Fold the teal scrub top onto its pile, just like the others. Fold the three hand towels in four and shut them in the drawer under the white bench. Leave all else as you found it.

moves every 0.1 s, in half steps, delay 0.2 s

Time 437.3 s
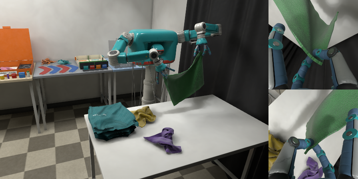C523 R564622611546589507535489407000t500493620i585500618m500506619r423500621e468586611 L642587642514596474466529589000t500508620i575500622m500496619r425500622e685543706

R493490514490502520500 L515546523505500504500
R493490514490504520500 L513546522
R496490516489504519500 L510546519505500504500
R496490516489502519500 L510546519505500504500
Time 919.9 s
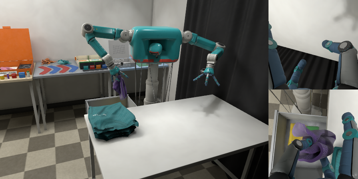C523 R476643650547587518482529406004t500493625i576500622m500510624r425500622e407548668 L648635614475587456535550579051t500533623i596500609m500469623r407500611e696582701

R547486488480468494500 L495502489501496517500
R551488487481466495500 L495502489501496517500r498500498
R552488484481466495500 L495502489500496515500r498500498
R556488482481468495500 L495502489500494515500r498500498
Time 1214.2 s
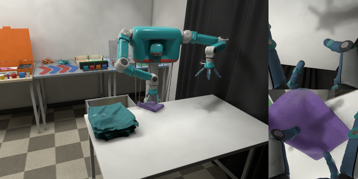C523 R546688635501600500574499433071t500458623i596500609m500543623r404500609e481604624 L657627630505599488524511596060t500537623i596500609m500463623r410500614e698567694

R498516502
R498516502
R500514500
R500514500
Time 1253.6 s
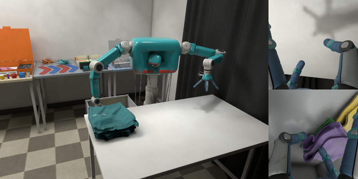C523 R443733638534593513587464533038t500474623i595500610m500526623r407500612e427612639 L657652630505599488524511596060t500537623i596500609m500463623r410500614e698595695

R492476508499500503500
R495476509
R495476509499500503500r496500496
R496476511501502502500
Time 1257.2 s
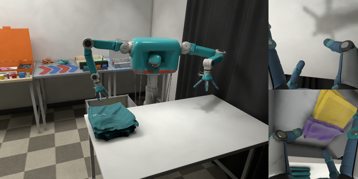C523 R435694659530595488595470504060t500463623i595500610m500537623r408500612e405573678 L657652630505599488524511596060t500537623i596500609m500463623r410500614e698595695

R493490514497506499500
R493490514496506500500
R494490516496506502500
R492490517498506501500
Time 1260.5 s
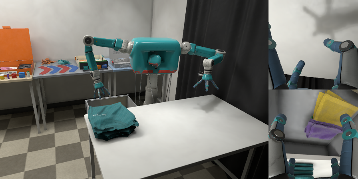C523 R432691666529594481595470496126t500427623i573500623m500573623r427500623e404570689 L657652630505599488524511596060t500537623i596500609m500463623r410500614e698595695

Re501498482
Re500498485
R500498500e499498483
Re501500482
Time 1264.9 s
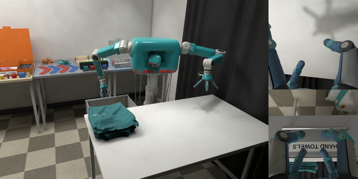C523 R431718722523576440585454475044t500471622i528500622m500528622r472500622e416612724 L657652630505599488524511596060t500537623i596500609m500463623r410500614e698595695

hold
R500500500
hold
hold
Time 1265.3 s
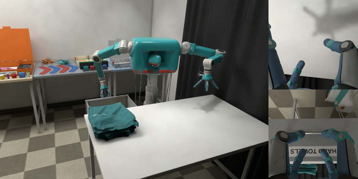C523 R432720722523576440585454475050t500469623i531500623m500532623r468500623e417613725 L657652630505599488524511596060t500537623i596500609m500463623r410500614e698595695

R501500497
R502504495
R505508491
R506512489
R504516485
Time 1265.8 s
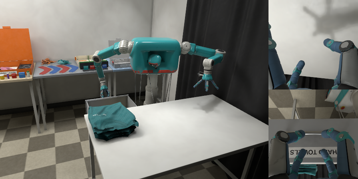C523 R432721721523577440585454475050t500469623i531500623m500532623r468500623e417614724 L657652630505599488524511596060t500537623i596500609m500463623r410500614e698595695

R505516482
R506516484
R506518484
R506518484
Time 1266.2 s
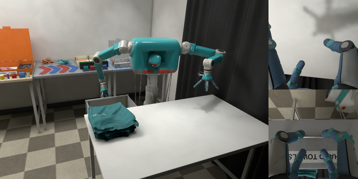C523 R433725717523577440585454475050t500469623i531500623m500532623r468500623e418617724 L657652630505599488524511596060t500537623i596500609m500463623r410500614e698595695

R506518484e505520487
R506518484
R507518482
R507516486
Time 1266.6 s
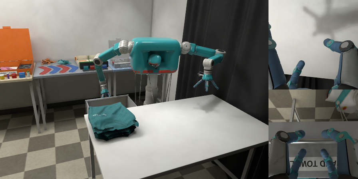C523 R435730714523576440585454475050t500469623i531500623m500532623r468500623e419621721 L657652630505599488524511596060t500537623i596500609m500463623r410500614e698595695

R505514487
R502510490
R502506495
hold
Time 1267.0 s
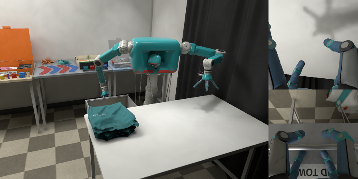C523 R436733711523576440585454475050t500469623i531500623m500532623r468500623e421624721 L657652630505599488524511596060t500537623i596500609m500463623r410500614e698595695

hold
R500498500t500503500i497500500m500497500r503500500
Rt500505499i493500499m500493499r507500499
Rt500502500i498500500m500498500r503500500
Rt500506499i492500498m500492498r508500498
Rt500502501i498500501m500498501r502500501
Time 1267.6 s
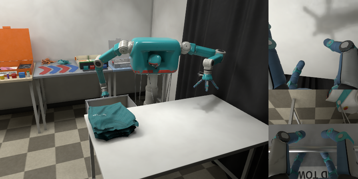C523 R436734711523577440585454475043t500472623i528500623m500528623r472500623e421624721 L657652630505599488524511596060t500537623i596500609m500463623r410500614e698595695

Rt500504499i494500499m500494499r506500499
Rt500500501i501500501m500500501r499500501
hold
Rt500502501i499500501m500499501r501500501
Rt500504498i494500498m500494498r507500498
Rt500502500i498500500m500498500r502500500
Rt500506498i493500498m500493498r507500498
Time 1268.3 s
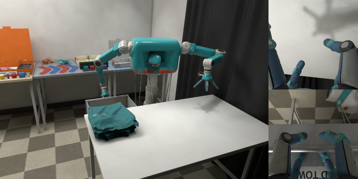C523 R436733711523577440585454475035t500476623i524500623m500524623r476500623e421624721 L657652630505599488524511596060t500537623i596500609m500463623r410500614e698595695

Rt500501501i499500501m500499501r501500501
Rt500503499i495500499m500495499r505500499
Rt500510495i485500493m500486493r515500493
Rt500502499i497500499m500497499r503500499
Rt500506498i492500496m500492496r509500496
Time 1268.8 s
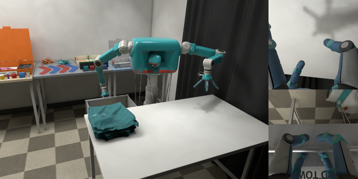C523 R436733711523577440585454475014t500485620i512500619m500513619r488500620e421624720 L657652630505599488524511596060t500537623i596500609m500463623r410500614e698595695

Rt500497503i507500504m500506504r493500504
Rt500503499i495500498m500495498r506500498
Rt500511494i483500491m500484491r517500490
Rt500517490i475500484m500476484r525500483
R500498500t500512493i482500489m500482489r518500488
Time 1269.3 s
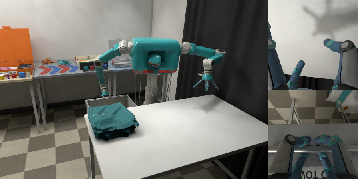C523 R436733711523577440585454475012t500486621i511500620m500511620r489500620e421624720 L657652630505599488524511596060t500537623i596500609m500463623r410500614e698595695

Rt500506498i490500494m500489494r512500493
Rt500504499i492500496m500491496r510500495
Rt500490505i509500506m500507505r493500505
Rt500498501i500500501m500499501r502500500
Rt500497504i507500505m500506504r494500504
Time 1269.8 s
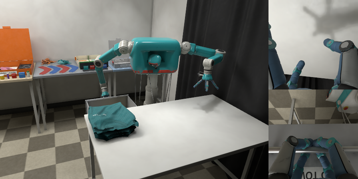C523 R436734711523577440585454475007t500488621i507500620m500509620r492500620e421624720 L657652630505599488524511596060t500537623i596500609m500463623r410500614e698595695

Rt500503499i497500498m500496498r504500498
Rt500509495i487500492m500486492r514500492
Rt500501500i499500500m500499500r501500500
Rt500505498i493500497m500492496r508500496
Rt500497502i505500503m500503502r497500502
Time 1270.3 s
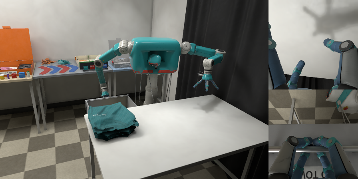C523 R436733711523577440585454475003t500491620i506500619m500507620r494500620e421624720 L657652630505599488524511596060t500537623i596500609m500463623r410500614e698595695

Rt500506497i491500495m500489494r511500494
Rt500499502i503500502m500502502r497500502
Rt500504498i494500497m500494497r506500497
Rt500511494i484500490m500483489r516500489
Rt500501500i499500500m500497499r502500499
Rt500506497i491500495m500489494r510500494
Rt500496502i500500503m500499502r500500503
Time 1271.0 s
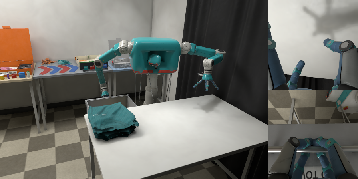C523 R436734711523577440585454475003t500491622i506500621m500508622r494500622e421624720 L657652630505599488524511596060t500537623i596500609m500463623r410500614e698595695

Rr496500502
Ri498500502m500497501
Ri496500500m500494499
Rt500506497i490500494m500489494r511500495
Rt500516491i478500483m500477483r524500485
Rt500504500i497500499m500495499r504500500
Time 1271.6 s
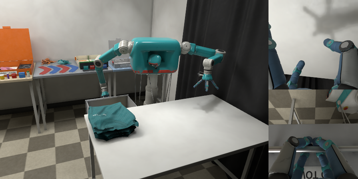C523 R436733711523577440585454475005t500489623i506500624m500508624r491500623e421624720 L657652630505599488524511596060t500537623i596500609m500463623r410500614e698595695

Rr497500501
Rt500502499i492500496m500491495r506500497
Rt500514491i476500484m500475483r521500486
Rt500522484i466500471m500465470r532500475
Rt500522484i466500469m500465469r532500473
Rt500518488i470500476m500469475r527500479
hold
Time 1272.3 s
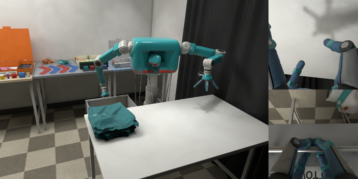C523 R436734711523577440585454475000t500493622i504500624m500506624r495500622e421624720 L657652630505599488524511596060t500537623i596500609m500463623r410500614e698595695

hold
R503498497i470500475
R505498491
R505496482t500515490i473500479m500472479r524500483
R509496474t500512492i477500483m500476483r520500486
R512496467t500515491i474500481m500473480r523500484
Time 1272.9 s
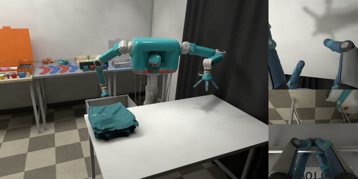C523 R437734710523577441585455474000t500493622i504500624m500506624r495500622e421624720 L657652630505599487524511596060t500537623i596500609m500463623r410500614e698595695

R513496459t500517488i471500477m500470476r526500480
R514494457t500520486i469500473m500467473r528500477
R515494459t500522484i467500469m500465469r530500473
R515494459t500521484
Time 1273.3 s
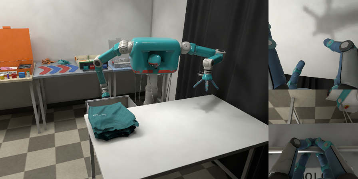C523 R439734703523577440585454474000t500493622i504500624m500506624r496500622e419623718 L657652630505599487524511596060t500537623i596500609m500463623r410500614e698595695

R513494459i467500470
R515494459
R515494459t500521485r530500474
R514494457
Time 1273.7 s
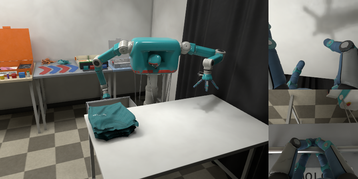C523 R442734697523577440585454474000t500493622i504500623m500506624r496500622e418623717 L657651630505599487524511596060t500537623i596500609m500463623r410500614e698595695

R515494459
R513494459
R515492459
R515492459e493498483
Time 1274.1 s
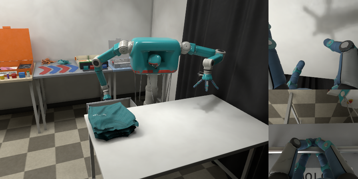C523 R444734691523577440585454474000t500493622i504500623m500506624r496500622e418623715 L657652630505599487524511596060t500537623i596500609m500463623r410500614e698595695

R515494459
R515494459
R515492459
R514492457
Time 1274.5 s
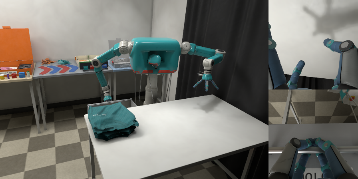C523 R447734683523577440585454474000t500493622i504500623m500506624r496500622e417623712 L657652630505599488524511596060t500537623i596500609m500463623r410500614e698595695

R515492459
R515492459
R515492459
R514492457
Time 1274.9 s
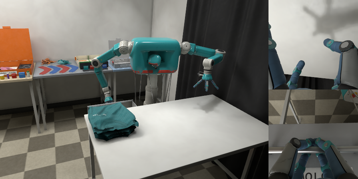C523 R450734678523577440585454474000t500493622i504500623m500506624r496500622e417624711 L657651630505599488524511596060t500537623i596500609m500463623r410500614e698595695

R514492457
R514492457
R515492459
R515492459
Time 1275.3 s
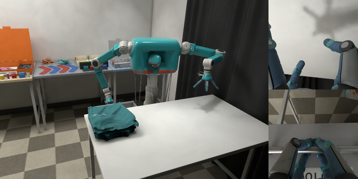C523 R452734671523577440585454474000t500493622i504500623m500506624r496500622e417625709 L657652630505599488524511596060t500537623i596500609m500463623r410500614e698595695

R514492457
R514492457e500506480
R514492457
R515492459
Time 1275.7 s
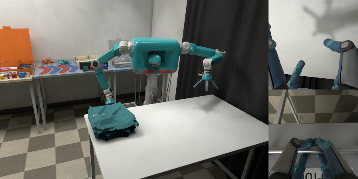C523 R455734664524577440585454474000t500493622i504500623m500506624r496500622e418626707 L657651630505599487524511596060t500537623i596500609m500463623r410500614e698595695

R515492459
R515492459t500521484
R514492457
R514492457
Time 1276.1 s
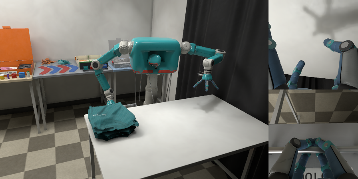C523 R458734657524577440585454474000t500493622i504500623m500506624r496500622e418628705 L657652630505599488524511596060t500537623i596500609m500463623r410500614e698595695

R515492459
R515492459
R515492459
R515492459
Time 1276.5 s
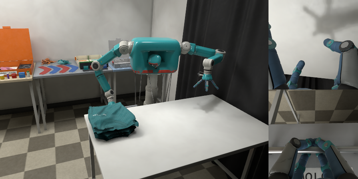C523 R460734651524577440585454474000t500493622i504500623m500506624r496500622e419629701 L657652630505599488524511596060t500537623i596500609m500463623r410500614e698595695

R515492459
R514492461
R514492466
R510492472
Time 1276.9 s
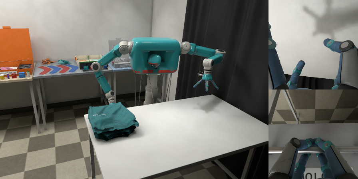C523 R463734644524577440585454474000t500493622i504500623m500506624r496500622e420631697 L657652630505599488524511596060t500537623i596500609m500463623r410500614e698595695

R508492477
hold
hold
hold
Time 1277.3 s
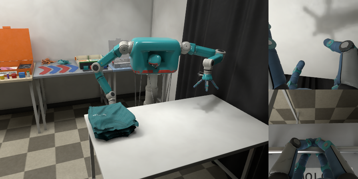C523 R464734641524577440585454474000t500493622i504500623m500506624r496500622e420632695 L657652630505599488524511596060t500537623i596500609m500463623r410500614e698595695

R506492484
R509492476
R511490471
R511492471
R511492471
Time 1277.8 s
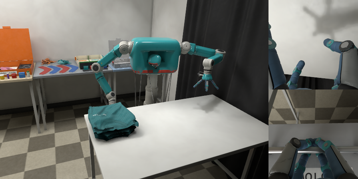C523 R465734639524577440585454474000t500493622i504500623m500506624r496500622e420632693 L657652630505599488524511596060t500537623i596500609m500463623r410500614e698595695

R511490471
R510490472
R509492474
R508492477
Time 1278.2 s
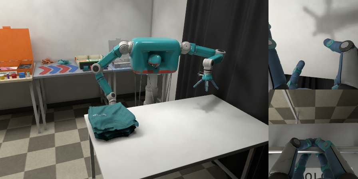C523 R466734635524577440585454474000t500493622i504500623m500506624r496500622e421633689 L657652630505599488524511596060t500537623i596500609m500463623r410500614e698595695

R508490479
R506492480
R507492482
R505490482
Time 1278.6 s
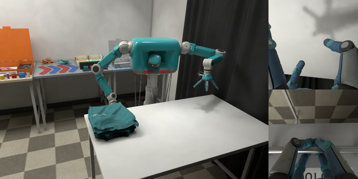C523 R467734632524576440585454474000t500493622i504500623m500506624r496500622e421634687 L657652630505599488524511596060t500537623i596500609m500463623r410500614e698595695

R504490485
R505492487
R504492489499498503500
hold
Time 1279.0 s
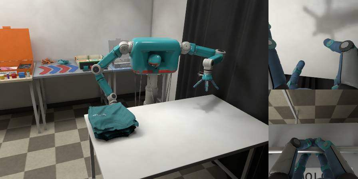C523 R468734631524576440585454474000t500493622i504500623m500506624r496500622e422634686 L657652630505599488524511596060t500537623i596500609m500463623r410500614e698595695

hold
R502490490
R503490488
R504492485
hold
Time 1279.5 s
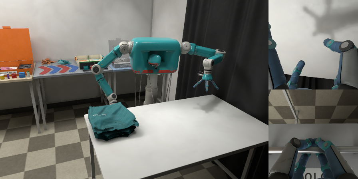C523 R468734631523577440585455475000t500493622i504500623m500506624r496500622e421634685 L657652630505599488524511596060t500537623i596500609m500463623r410500614e698595695

R503490488
hold
hold
R505492487
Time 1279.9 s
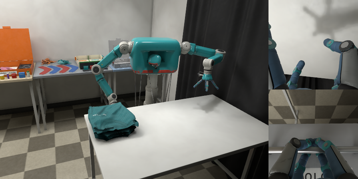C523 R468734630523577440585454475000t500493622i504500623m500506624r496500622e422634684 L657652630505599488524511596060t500537623i596500609m500463623r410500614e698595695

R505492482
hold
hold
R503490488
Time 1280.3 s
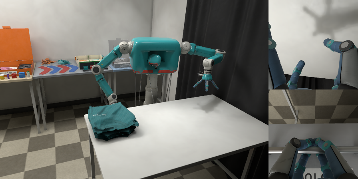C523 R469734629523577440585454475000t500493622i504500623m500506624r496500622e422634684 L657652630505599488524511596060t500537623i596500609m500463623r410500614e698595695

hold
Ri467499470
R505490482i467499470
R506490480i467499470
R506488480i467499470
Ri467499470
Ri467499470
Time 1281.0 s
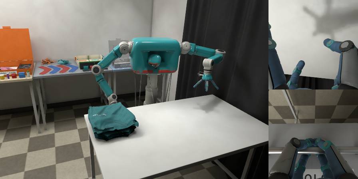C523 R469734628523577441585455475000t500493622i504500623m500506624r496500622e422634683 L657652630505599488524511596060t500537623i596500609m500463623r410500614e698595695

Ri467499470
Ri467499470
R506488480i467499470
R508488477i467499470
R508486477i467499470
Rt500521485
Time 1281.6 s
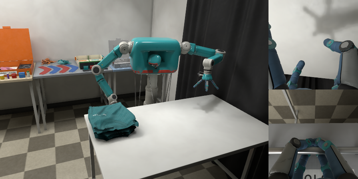C523 R469735628523577440585455475000t500493622i504500623m500506624r496500622e422634683 L657651630505599488524511596060t500537623i596500609m500463623r410500614e698595695

hold
hold
R503486488t500511493i481500487m500480487r517500489
R499486498t500500499i499500500m500499500r501500500
R497486503t500499500i501500500m500501500r499500500
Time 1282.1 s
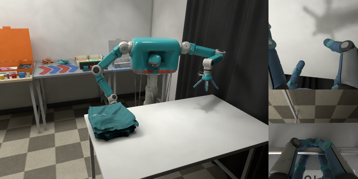C523 R469734628524577440585454475001t500493622i505500624m500507624r495500622e422634683 L657652630505599488524511596060t500537623i596500609m500463623r410500614e698595695

R495488509t500498499i502500499m500502499r497500499
R494490511t500498499i502500498m500502498r497500499
R496492511t500493500i510500499m500509499r492500500
Rt500483500i520500498m500516499r483500501
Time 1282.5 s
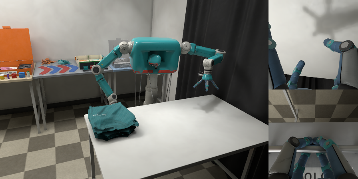C523 R469733629524576440585454476008t500488622i509500624m500510624r493500622e422634684 L657652630505599488524511596060t500537623i596500609m500463623r410500614e698595695

Rt500476499i528500498m500523499r476500501
R499500503t500480500i520500500m500519500r479500501
Rt500491501i511500501
Rt500499501m500506500
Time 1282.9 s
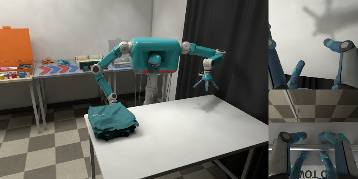C523 R468733630523576440586455475048t500467622i531500622m500528623r473500623e421633684 L657652630505599488524511596060t500537623i596500609m500463623r410500614e698595695

hold
hold
hold
hold
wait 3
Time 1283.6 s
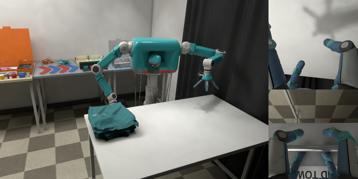C523 R468733630523577440586455475055t500465623i534500623m500534623r466500623e421633684 L657652630505599488524511596060t500537623i596500609m500463623r410500614e698595695

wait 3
R499494503
R497488508
R495484513
R494480516e487486516
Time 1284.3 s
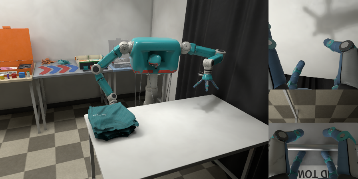C523 R468732630523577440586455475055t500465623i534500623m500534623r466500623e421632685 L657652630505599488524511596060t500537623i596500609m500463623r410500614e698595695

R493474518
R492472521
R490470522
R492470521t500496500i504500500m500504500r495500500
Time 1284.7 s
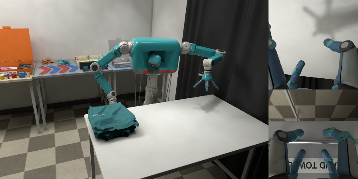C523 R467727634523577440586455475055t500465623i534500623m500534623r466500623e417628687 L657652630505599488524511596060t500537623i596500609m500463623r410500614e698595695

R491470519t500488500i512500500m500513500r487500500
R490470522t500483500i517500500m500517500r483500500
R490470522t500487500
R489470520
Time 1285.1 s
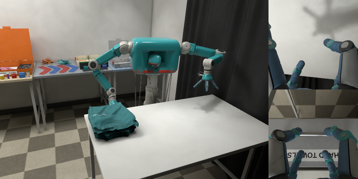C523 R464721639523577440586455475080t500453623i546500624m500546624r454500624e414623690 L657652630505599488524511596060t500537623i596500609m500463623r410500614e698595695

R488470518
R486470519
R486470519
R486470517
